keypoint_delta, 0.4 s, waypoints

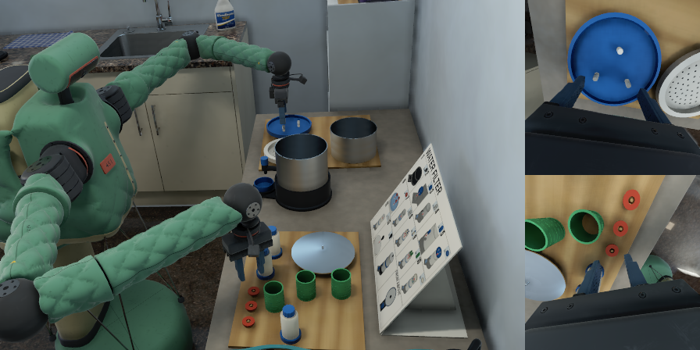R -104 899 989, 0 100 0, -89 -1 -45, 42. L 4 912 1872, 0 100 -1, -7 -1 -100, 94. Base. Camera 984, -4 53 85, 100 8 0

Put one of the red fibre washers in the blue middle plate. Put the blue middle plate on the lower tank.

R500556499502500502502501502 L501538499499501501499500501 B500500500
